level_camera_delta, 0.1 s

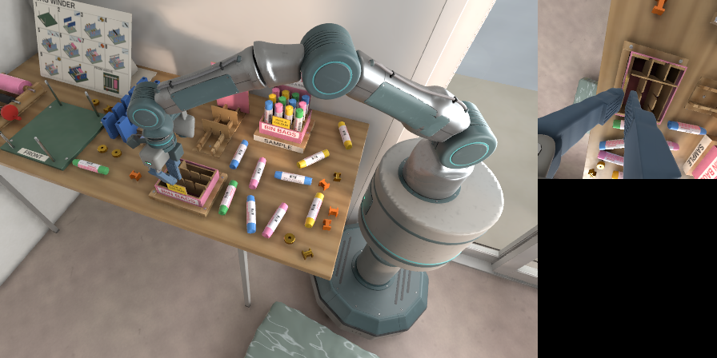R -243 708 528, 0 100 1, 37 0 93, 8. Base. Camera 827, 2 80 59, 100 -2 0

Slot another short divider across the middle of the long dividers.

R502482514498518501501
